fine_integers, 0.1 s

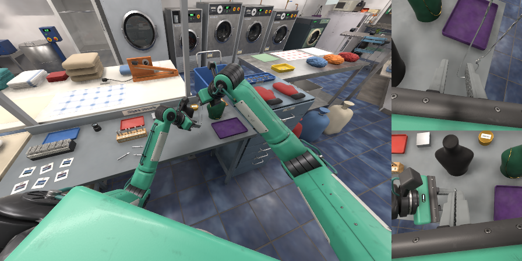R 627 144 1117, 41 49 -77, 76 -65 -1, 1. L 635 173 970, 58 -49 -65, -65 -76 -1, 28. Camera 133 24 1456, 67 20 -72, 29 -96 0
62707,14390,111705,-24635,-11244,-8787,110,63535,17271,96952,24523,-9118,11380,2762

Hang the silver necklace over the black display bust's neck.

62662,14421,111732,-24630,-11247,-8788,475,64486,16370,97036,24511,-9118,11415,2762
